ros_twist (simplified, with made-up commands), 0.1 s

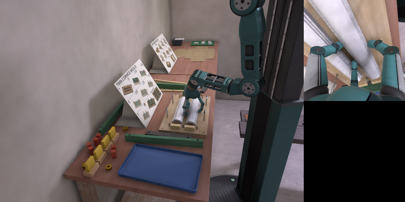R 229 -215 37, 0 0 -100, -13 99 0, 70, tips 0 -41 153, 40 23 153, -37 22 153. Base. Camera 543 848 701, -7 -88 -47, -99 12 -8

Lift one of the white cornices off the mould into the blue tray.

twist: {linear: {x: 0.003, y: 0.006, z: 0.081}, angular: {x: 0.00, y: 0.00, z: 0.00}}
gripper: {position: 0.055}
thumb: {thumb_x: 0.000, thumb_y: 0.000, thumb_z: 0.000}
index: {index_x: 0.000, index_y: 0.000, index_z: 0.000}
middle: {middle_x: 0.000, middle_y: 0.000, middle_z: 0.000}
cmd_vel: {linear: {x: 0.000, y: 0.000}, angular: {z: 0.00}}
